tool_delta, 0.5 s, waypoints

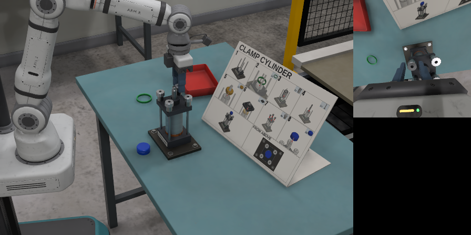R 9 833 1346, 0 100 -1, 36 0 -93, 35. Camera 1027, 0 58 81, 100 0 0

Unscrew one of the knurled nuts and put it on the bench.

R500500501501500640500
